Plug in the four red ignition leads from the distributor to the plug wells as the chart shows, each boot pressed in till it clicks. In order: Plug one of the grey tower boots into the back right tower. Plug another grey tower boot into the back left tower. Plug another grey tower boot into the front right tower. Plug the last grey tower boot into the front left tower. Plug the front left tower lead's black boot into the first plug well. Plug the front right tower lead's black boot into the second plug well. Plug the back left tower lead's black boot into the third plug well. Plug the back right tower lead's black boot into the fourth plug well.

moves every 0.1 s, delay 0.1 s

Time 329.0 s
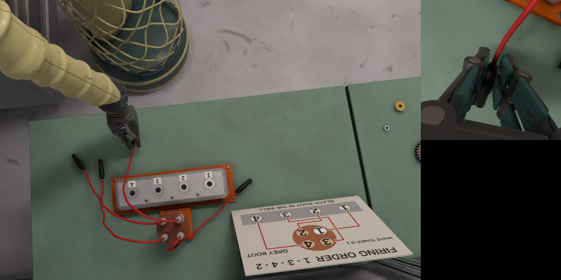C580 R442783296507593464402499480016e409613318

R535480484480501497500
R536480485480501496500
R535481485480501496500e516511495
R534482484480500497500e524512496
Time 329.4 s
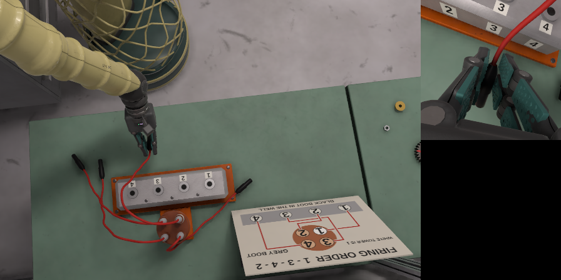C580 R457774289510579439402499482016e413614317

R534483483480500497500
R535484484480501496500
R534485485480501496500
R534485485480500497500
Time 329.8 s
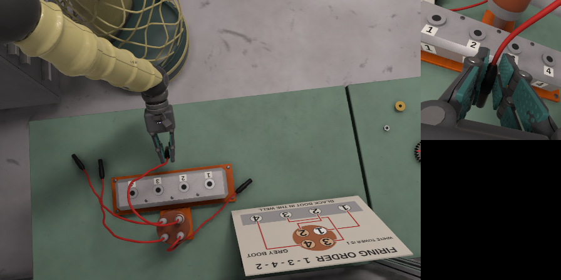C580 R472767282512557419401499484016e426619317

R534487484480500497500e543519506
R535490483480500497500e543524505
R534494483480501497500e545528506
R533496483480501497500e545531507
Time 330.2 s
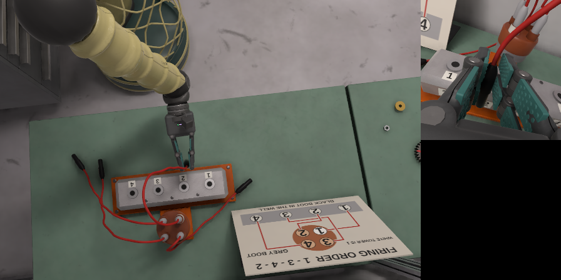C580 R487762275513531406401499486016e444627320

R532498483481500497500e542533508
R528501484484500498500e534531506
R522502485487500498500e525527504
R513503487492500499500
